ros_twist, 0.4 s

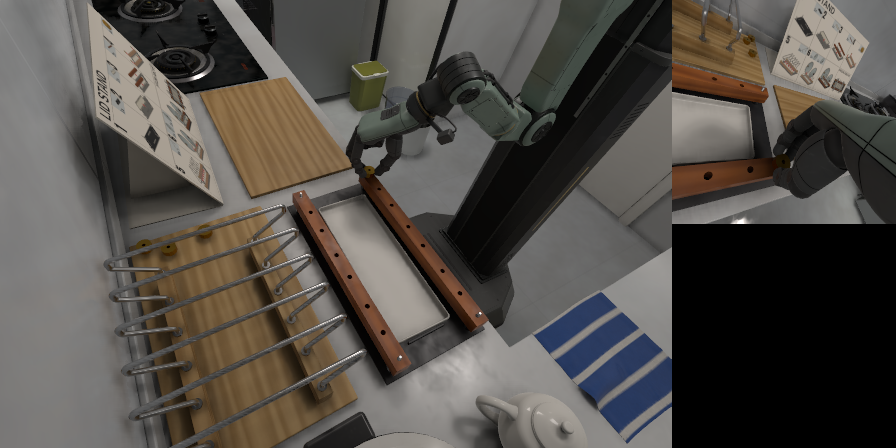R 458 -39 72, 0 1 -100, 81 -58 0, 16, tips 16 38 147, 31 72 149, 8 76 150, -13 52 68. Base. Camera 834 435 620, -33 -52 -79, -89 44 9

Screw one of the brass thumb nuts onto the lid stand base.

twist: {linear: {x: 0.000, y: 0.000, z: 0.000}, angular: {x: -0.02, y: -0.01, z: -0.15}}
gripper: {position: 0.001}
thumb: {thumb_x: 0.003, thumb_y: -0.001, thumb_z: 0.000}
index: {index_x: 0.000, index_y: 0.000, index_z: 0.000}
middle: {middle_x: 0.000, middle_y: 0.000, middle_z: 0.000}
ring: {ring_x: 0.000, ring_y: 0.000, ring_z: 0.000}
cmd_vel: {linear: {x: 0.000, y: 0.000}, angular: {z: 0.000}}
